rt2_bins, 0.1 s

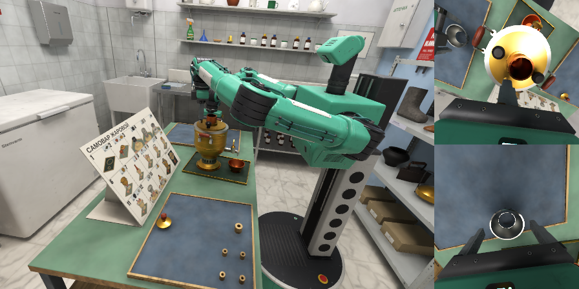R 564 -237 89, 0 0 -100, -98 21 0, 102. L 607 -11 248, -1 0 -100, -15 99 0, 0. Base. Camera 557 852 541, -3 -90 -44, -100 0 8

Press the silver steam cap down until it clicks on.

0 128 128 128 128 128 128 18 128 128 128 128 128 128 254 128 128 128
